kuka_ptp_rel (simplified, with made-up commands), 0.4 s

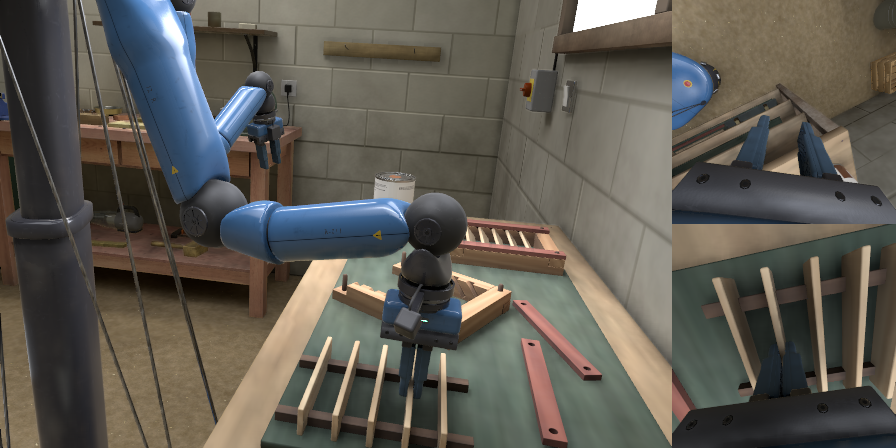R joints 33 17 87 0 -106 -103, 459 -461 983, -3 1 -100, -94 34 3, 7. L joints 51 1 128 0 -114 -102, 314 502 1091, 16 19 -97, 76 60 25, 37. Torso joints 838. Base. Camera 240 -1047 1388, 17 94 -30, 99 -16 6

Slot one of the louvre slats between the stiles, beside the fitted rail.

R: PTP_REL {A1 -1.22, A2 0.17, A3 7.20, A4 0.12, A5 -6.26, A6 1.97}
R: GRIP(0.0)
L: PTP_REL {A1 0.17, A2 0.02, A3 -0.05, A4 0.09, A5 0.02, A6 -0.11}
